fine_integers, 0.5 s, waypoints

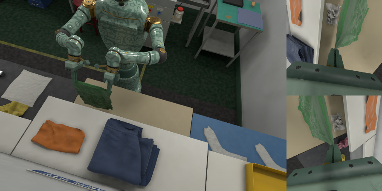R 634 -102 371, 57 1 -82, 82 0 58, 3. L 633 116 368, 57 0 -82, -82 0 -57, 3. Base. Camera 1037 349 1198, -46 -3 -89, -26 96 10
63434,-10202,37090,18686,18786,5988,252,63321,11597,36839,-18729,18831,-5838,255,0,0,0

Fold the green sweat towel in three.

63434,-10246,37095,18678,18766,5976,117,63313,11629,36828,-18723,18809,-5825,105,-16,2,0
